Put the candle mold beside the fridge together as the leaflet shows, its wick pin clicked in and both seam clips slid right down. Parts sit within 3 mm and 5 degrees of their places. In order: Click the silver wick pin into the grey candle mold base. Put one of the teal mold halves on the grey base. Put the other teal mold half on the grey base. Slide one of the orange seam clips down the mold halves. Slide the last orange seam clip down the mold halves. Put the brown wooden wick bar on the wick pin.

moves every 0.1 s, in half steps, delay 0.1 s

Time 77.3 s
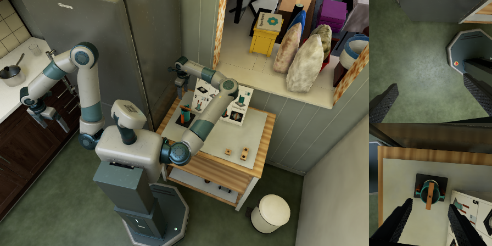C554 R489791520500600499546501589070e552722464 L314760428500600501598500479128e385656453

done
